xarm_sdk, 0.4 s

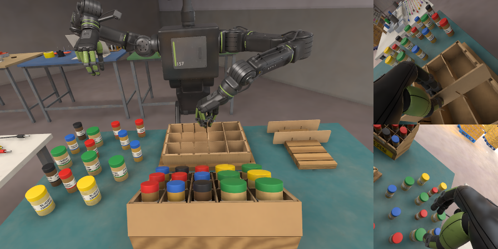R 365 -330 1118, 0 0 -100, 100 0 0, 44, tips 15 17 124, 23 76 126, 6 77 125, -10 40 66, -22 39 60. L 452 67 917, -1 -4 -100, -1 100 -4, 0, tips 15 -40 124, 24 -54 126, 6 -54 125, -10 -43 56, -22 -41 51. Base. Camera 1116 47 1317, -85 -7 -51, -4 100 -7
right.set_servo_cartesian([365.5, -329.8, 1118.0, -179.9, -0.1, 90.0])
right.set_gripper_position(393)
right.move_thumb(14.7, 17.1, 124.2)
right.move_index(23.4, 76.4, 125.5)
right.move_middle(6.0, 76.6, 125.0)
right.move_ring(-10.0, 39.9, 66.0)
right.move_little(-21.7, 39.1, 59.8)
left.set_servo_cartesian([452.2, 66.8, 917.5, -177.9, -0.8, -179.7])
left.set_gripper_position(0)
left.move_thumb(14.7, -39.9, 124.1)
left.move_index(23.6, -53.6, 125.8)
left.move_middle(6.4, -53.8, 124.6)
left.move_ring(-10.3, -43.0, 55.7)
left.move_little(-21.8, -40.9, 51.0)
base.move(0.0, 0.0, 0.0)

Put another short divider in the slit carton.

right.set_servo_cartesian([365.7, -330.0, 1117.8, -180.0, -0.1, 90.0])
right.move_thumb(14.5, 17.5, 124.5)
right.move_index(23.4, 75.7, 125.7)
right.move_middle(6.0, 76.7, 125.0)
right.move_ring(-10.1, 40.0, 65.4)
right.move_little(-21.4, 39.1, 59.9)
left.set_servo_cartesian([453.1, 66.5, 916.8, -176.1, 2.7, -179.7])
left.move_thumb(16.6, -49.0, 121.0)
left.move_index(22.1, -48.8, 123.5)
left.move_middle(5.7, -50.4, 123.0)
left.move_ring(-10.6, -43.3, 55.6)
left.move_little(-21.4, -40.9, 51.0)
base.move(0.1, -0.1, 0.0)
